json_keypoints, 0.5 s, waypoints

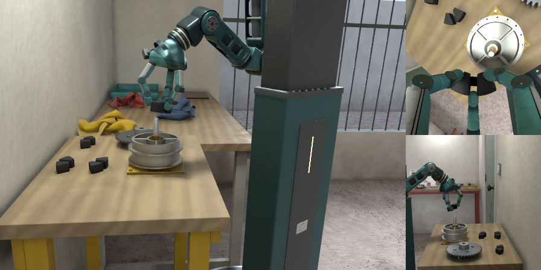R 77 308 186, -3 26 -97, -29 -93 -24, 39, tips 0 -28 152, 24 14 152, -24 14 152. Base. Camera -690 750 346, 77 -58 -27, -60 -80 3
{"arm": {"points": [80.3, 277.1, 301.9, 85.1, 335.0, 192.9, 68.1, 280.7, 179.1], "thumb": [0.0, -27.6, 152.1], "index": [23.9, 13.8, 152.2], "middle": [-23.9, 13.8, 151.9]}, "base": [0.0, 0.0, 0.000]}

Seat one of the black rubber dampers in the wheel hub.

{"arm": {"points": [92.1, 281.1, 229.8, 93.8, 308.1, 110.8, 82.7, 265.2, 109.2], "thumb": [0.0, -22.2, 149.6], "index": [16.5, 9.7, 148.7], "middle": [-17.8, 10.3, 149.3]}}
